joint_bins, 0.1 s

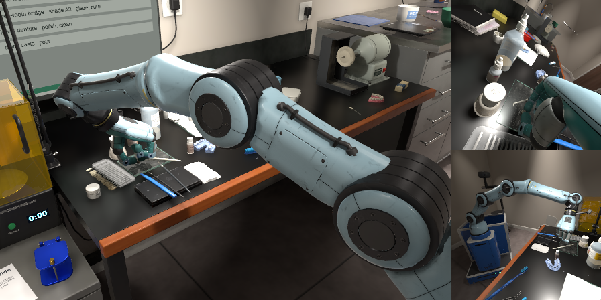R joints -58 46 17 45 -35 85 114, 784 634 8, 0 0 -100, 67 -74 0, 0, tips 21 46 127, 22 66 129, 8 52 83, -12 48 74, -25 47 67. Camera -30 316 542, 86 9 -50, 11 -99 1

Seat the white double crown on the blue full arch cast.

128 128 127 128 128 129 127 0 128 128 128 128 128 128 128 128 128 128 128 128 128 128 128
